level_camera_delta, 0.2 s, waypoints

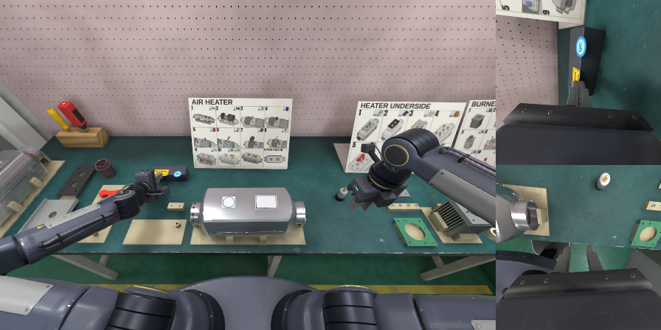R 310 485 270, 0 100 0, 99 0 17, 30. L -358 620 484, 1 50 87, 0 87 -50, 0. Base. Head 0 49. Camera 678, 0 75 66, 100 0 0

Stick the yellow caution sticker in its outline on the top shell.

R500500500 L500501501500500500501 B500500500 E500500
